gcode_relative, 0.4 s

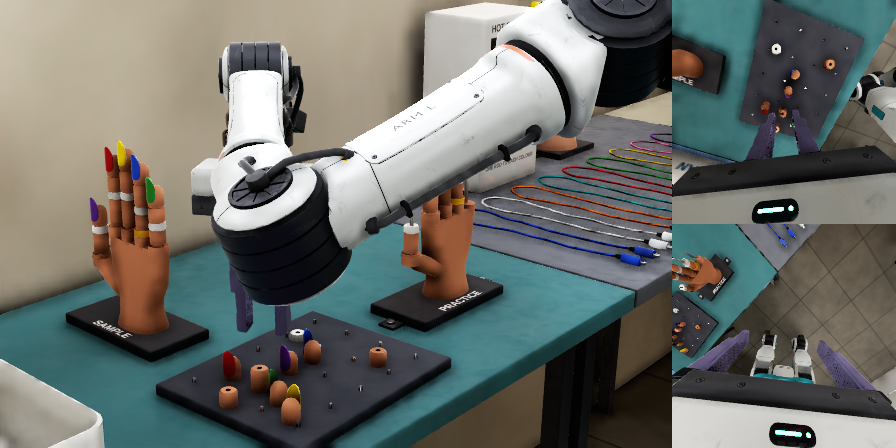R 370 45 348, 0 0 -100, -1 -100 0, 128. L 201 549 93, 0 -1 -100, -14 -99 1, 30. Camera -824 390 553, 94 8 -32, 8 -100 0

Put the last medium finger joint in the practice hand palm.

T1 G91 G1 X0.0 Y-0.1 Z0.0
T2 G91 G1 X-4.9 Y3.6 Z-16.4 A0.0 B0.0 C0.2 S29.7
